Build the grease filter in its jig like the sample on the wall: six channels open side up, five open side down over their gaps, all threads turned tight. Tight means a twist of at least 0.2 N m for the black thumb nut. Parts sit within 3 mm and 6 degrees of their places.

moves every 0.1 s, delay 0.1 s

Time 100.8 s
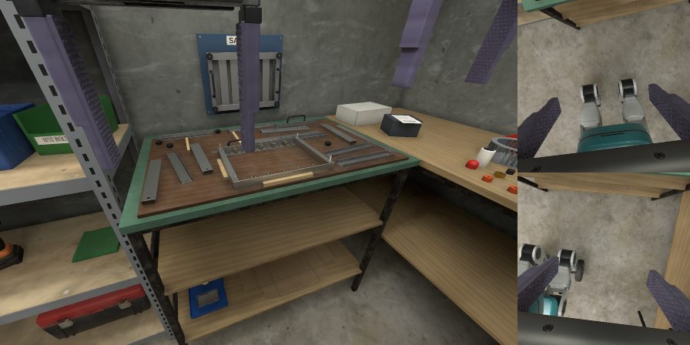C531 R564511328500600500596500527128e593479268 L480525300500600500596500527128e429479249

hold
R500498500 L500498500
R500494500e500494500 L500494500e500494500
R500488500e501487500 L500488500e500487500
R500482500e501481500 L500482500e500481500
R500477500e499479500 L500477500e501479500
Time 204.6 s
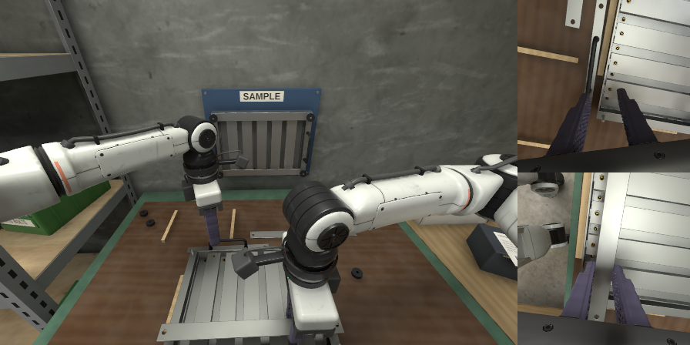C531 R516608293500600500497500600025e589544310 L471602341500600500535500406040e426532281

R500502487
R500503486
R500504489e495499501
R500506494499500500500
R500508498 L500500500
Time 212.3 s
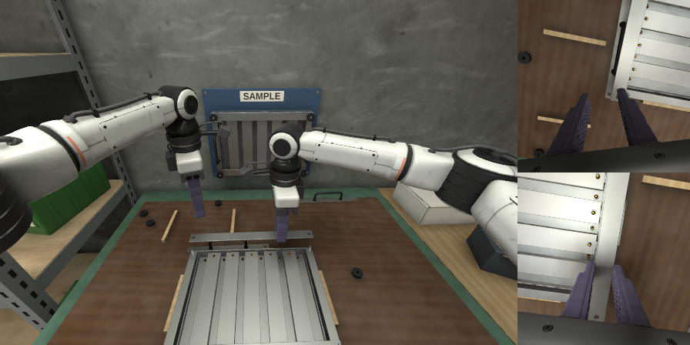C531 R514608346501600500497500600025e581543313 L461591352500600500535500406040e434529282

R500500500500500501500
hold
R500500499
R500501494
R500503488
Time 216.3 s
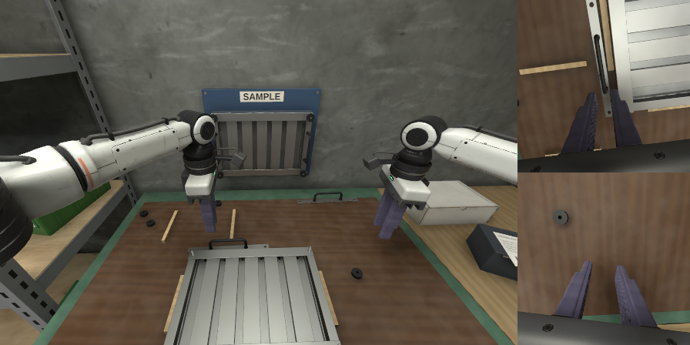C531 R587604346499600500520500598034e624543281 L469601348500600500504500400020e432533283

R560498505500505499500
R560498506500506499500
R557498506500505499500
R552498505500505499500
R539499504
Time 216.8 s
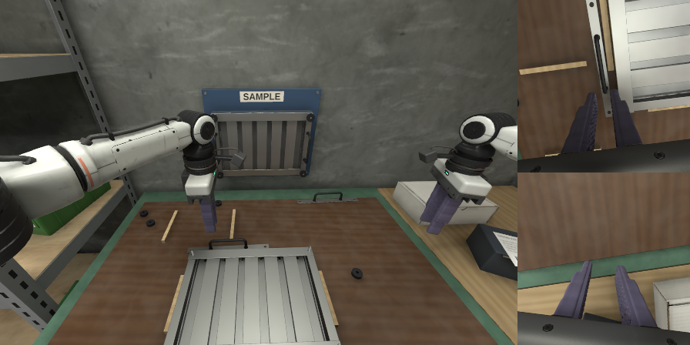C531 R616602349499600499529501596034e627542275 L469601348500600500504500400020e432533283

R524499503501502499500
R511499502
hold
hold
hold
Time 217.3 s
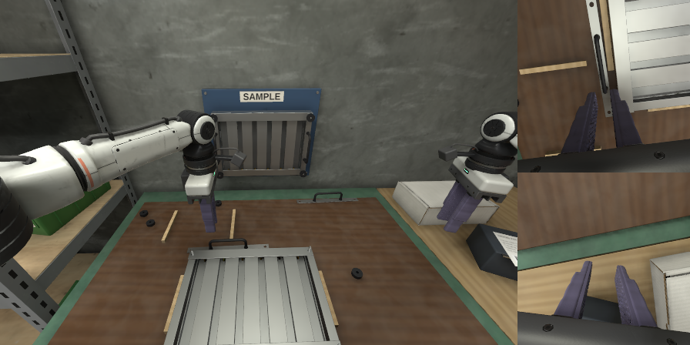C531 R626602350500600500531500595034e627542275 L469601348500600500504500400020e432533283

hold
L500509500
L500519500
L500528501500499500500
L500532501
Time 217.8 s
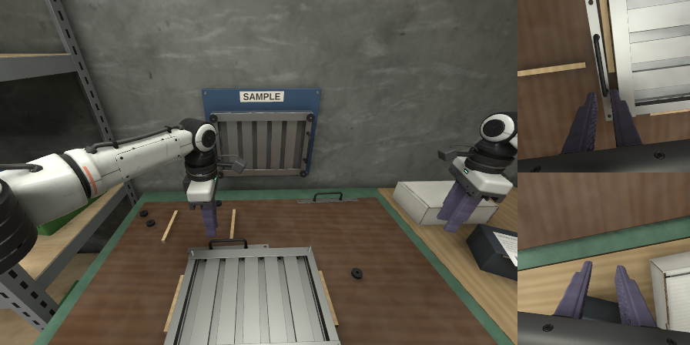C531 R626602350500600500531500595034e627542275 L469607348500600500504500400020e432535283

L501526500
L501516500
L500509500
L500505500
hold
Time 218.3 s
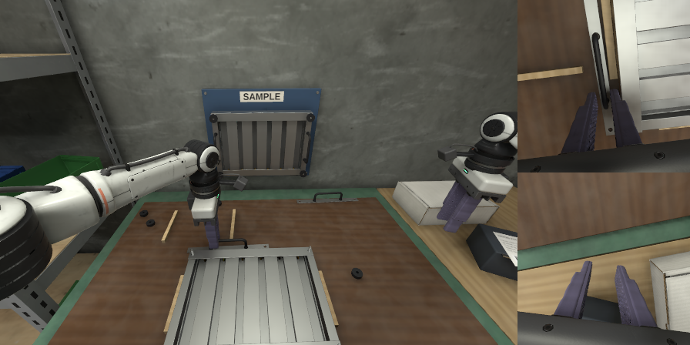C531 R626602350500600500531500595034e627542275 L469617348500600500505500400020e432542283

hold
L500500500500500500480
hold
hold
hold
hold
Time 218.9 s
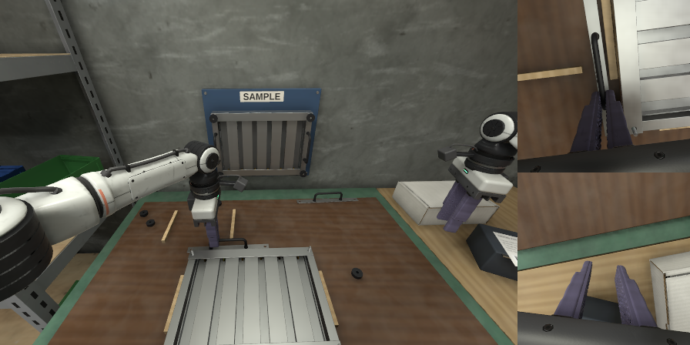C531 R626602350500600500531500595034e627542275 L469618348500600500505500400007e433542283

hold
R511500501500501500500 L501487499500499500500e501490501
R522500502500502500500e499496503 L503474497500497500500e499483499
R526499502500503500500 L513465489500490500500e496478498
R523499502500502500500 L524465480500482500500
R514500501500501500500 L536477470500473500500
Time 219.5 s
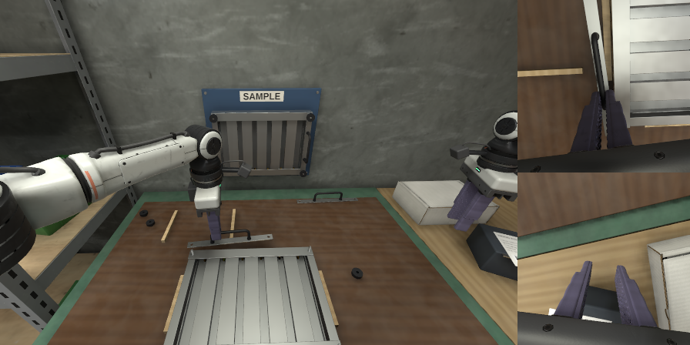C531 R634602350500600500534500594034e627541276 L473606345500600501516501401007e431536283

L545491463499467500500
R501500500 L548499459499464500500e511490500
L549499459499463499500e515488500
L547499460500464499500e518489500
L543500463500467499500e520492500
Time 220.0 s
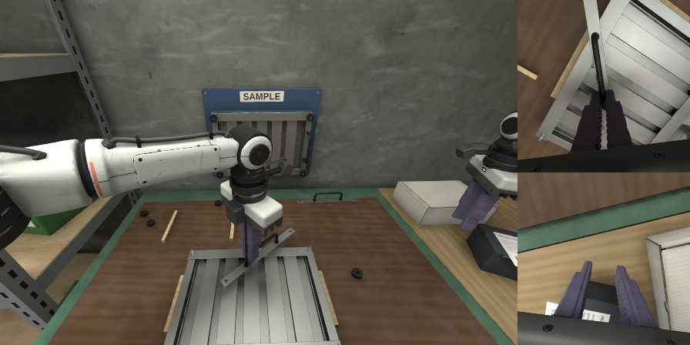C531 R637602351500600500535500594034e627541277 L500602322499600501576501435007e437527282

L532500472499475499500e516494499
L521499483499484499500
L510499493499492499500
hold
hold
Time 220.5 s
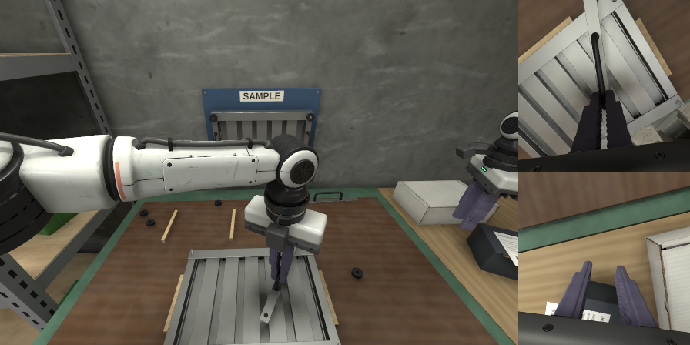C531 R637602351500600500535500594034e627541276 L511601313500600500590500457007e443525282

L499500500
hold
B500500501
B500500508
B500500522
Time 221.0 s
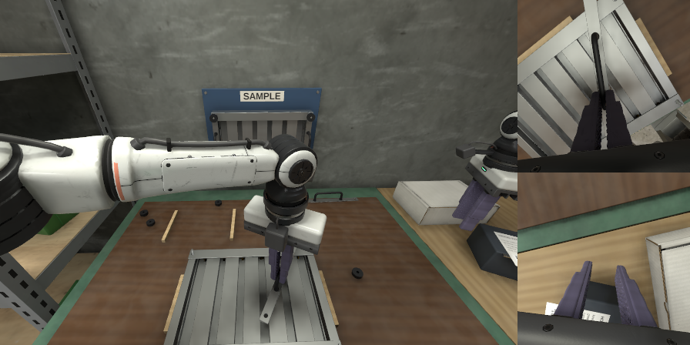C531 R637602351500600500535500594034e626541276 L510601313500600500590500457007e443525282

R499500501 B500500537
R498499502 L498500501500499500500 B500500550
B500500560
R499500501 B500500567
R499500500 B500500570
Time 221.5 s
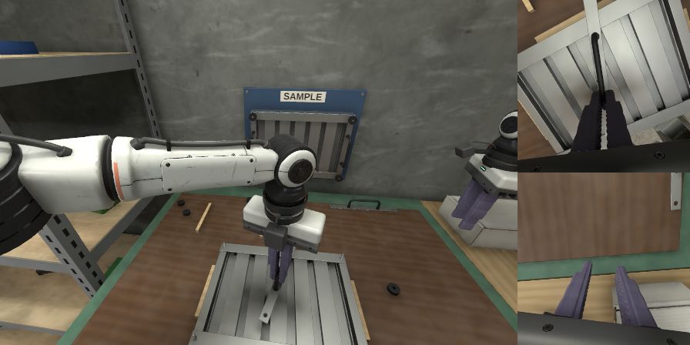C531 R636602351500600500535500594034e626541277 L510601313500600500591500458007e443525282

B500500569
B500500564
B500500556
B500500545
R501500499 B500500531
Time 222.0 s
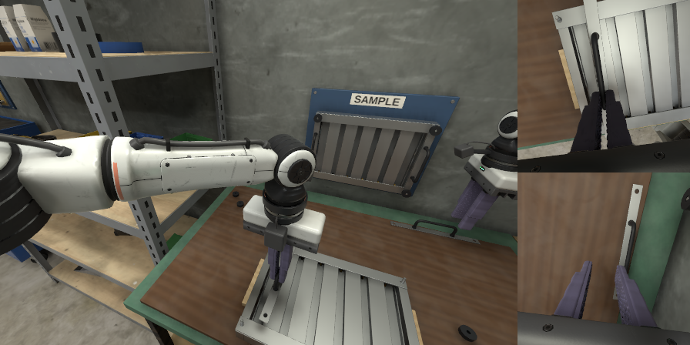C531 R636601351500600500535500594034e626541277 L510601313500600499591499458007e443525282

B500500515
R503500498 L502500500
R502500499
hold
hold
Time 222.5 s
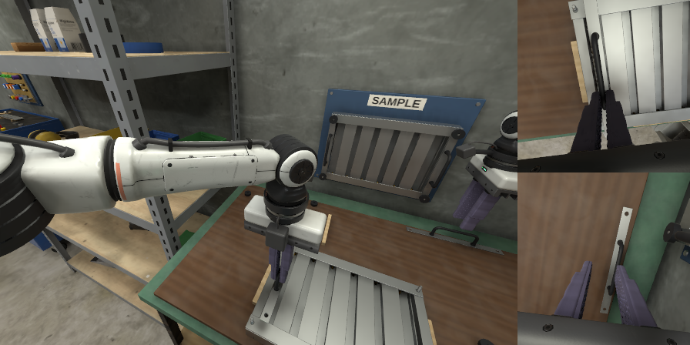C531 R637601351500600500535500594034e626541277 L510602314500600499591500458007e443525282

hold
hold
R501500500500500500492 L500500499
R507500500 L498500496
R515499500500501500500 L497500493501499500500
R526499501500503500500 L498499495
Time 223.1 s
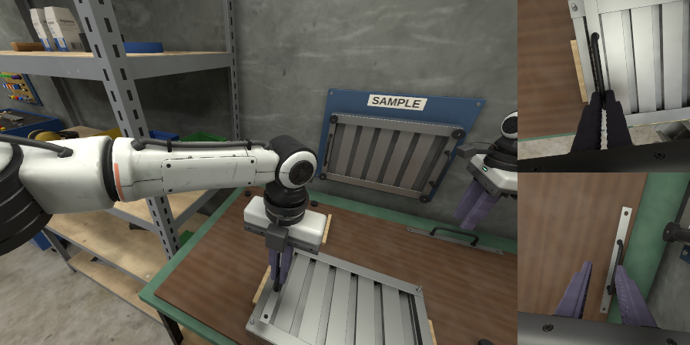C531 R639601351500600500535500594026e626541277 L510602312500600500591500458007e442524282

R533499502500503500500
R529499501500502500500 L500500499499500500500
R519499501500502499500
R509499500
L500500500
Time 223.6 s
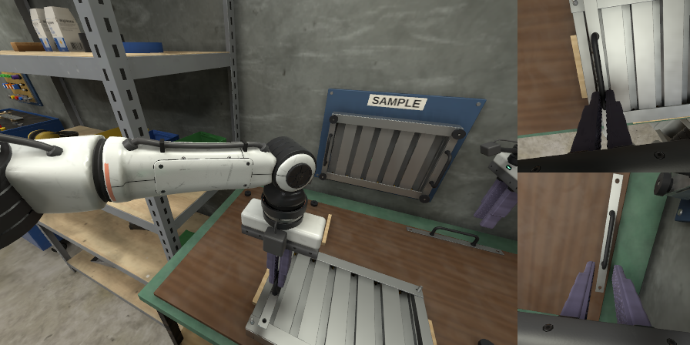C531 R652601351500600500539500592026e623541283 L509601311500600500591500459007e441524282

R501500500
hold
L499500501
R500500500 L495500503
L489500505
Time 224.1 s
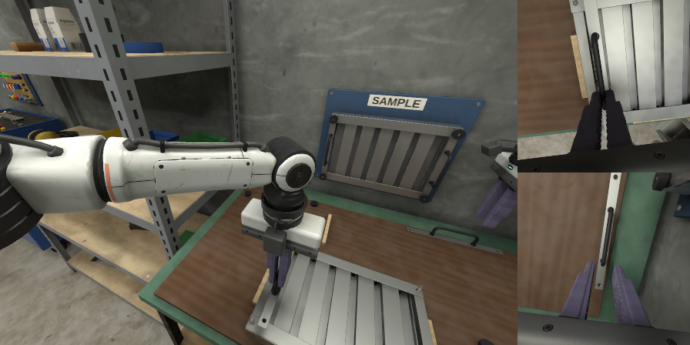C531 R652601351500600500539500592026e623541282 L509602312500600500591500459007e441524282

L487500505500501500500
L488501505
L493503503
L497506501
L500508500
